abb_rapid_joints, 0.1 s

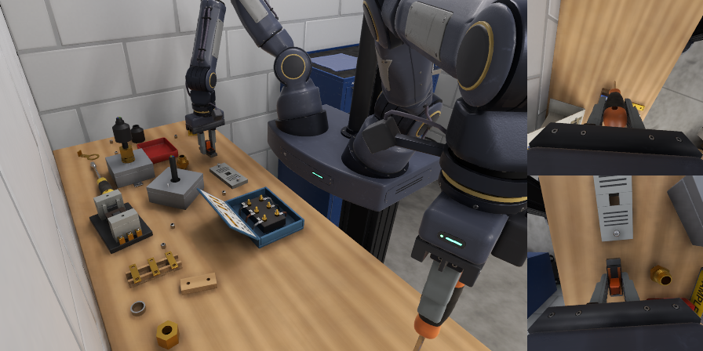R joints 35 26 16 131 -60 30 121, 316 -296 891, 0 0 -100, 100 5 0, 24. L joints 3 42 -66 48 27 91 51, 487 539 1144, 0 0 -100, -98 -21 0, 33. Torso joints 578. Base. Camera 762 628 1425, -49 -69 -53, -81 58 0
T_ROB_R: MoveAbsJ [34.7,26.4,16.5,130.7,-59.7,30.2,120.9], vmax, fine, tool0;
T_ROB_R: g_MoveTo 23.7;
T_ROB_L: MoveAbsJ [2.9,42.0,-65.8,48.4,26.6,91.4,51.5], vmax, fine, tool0;
T_ROB_L: g_MoveTo 32.5;
Set_torso [577.5];
Set_base [0.0,0.0,0.0];

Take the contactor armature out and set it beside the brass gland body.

T_ROB_R: MoveAbsJ [32.9,29.5,13.4,130.5,-64.5,27.8,125.2], vmax, fine, tool0;
T_ROB_R: g_MoveTo 14.7;
T_ROB_L: g_MoveTo 0.2;
Set_base [0.0,0.1,0.0];
